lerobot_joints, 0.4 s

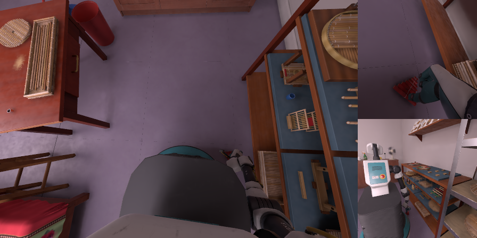R joints 15 15 46 150 20 -108, 246 -342 43, -20 2 -98, 73 -67 -16, 0, tips 18 23 128, 20 41 64, 6 36 73, -14 119 117, -19 34 63. Torso joints 23. Base. Camera 284 7 1018, 21 8 -97, 10 -99 -6
{"j1.pos": 14.9, "j2.pos": 15.5, "j3.pos": 46.4, "j4.pos": 150.3, "j5.pos": 19.8, "j6.pos": -107.7, "grip.pos": 0, "thumb_x.pos": 18.2, "thumb_y.pos": 23.3, "thumb_z.pos": 127.6, "index_x.pos": 20.1, "index_y.pos": 41.4, "index_z.pos": 63.8, "middle_x.pos": 5.8, "middle_y.pos": 35.5, "middle_z.pos": 72.6, "ring_x.pos": -13.5, "ring_y.pos": 119.1, "ring_z.pos": 117.2, "little_x.pos": -18.6, "little_y.pos": 33.6, "little_z.pos": 62.5, "t1.pos": 23.0, "forward.pos": 0.0, "left.pos": 0.0, "turn_left.pos": 0.0}

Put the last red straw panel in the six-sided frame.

{"j1.pos": 14.9, "j2.pos": 15.5, "j3.pos": 46.4, "j4.pos": 150.4, "j5.pos": 20.0, "j6.pos": -107.7, "grip.pos": 0, "thumb_x.pos": 18.2, "thumb_y.pos": 23.6, "thumb_z.pos": 127.6, "index_x.pos": 20.1, "index_y.pos": 41.2, "index_z.pos": 63.9, "middle_x.pos": 5.8, "middle_y.pos": 35.0, "middle_z.pos": 73.3, "ring_x.pos": -13.5, "ring_y.pos": 119.1, "ring_z.pos": 117.3, "little_x.pos": -18.7, "little_y.pos": 33.5, "little_z.pos": 61.8, "t1.pos": 22.9, "forward.pos": -57.1, "left.pos": -40.1, "turn_left.pos": 10.1}
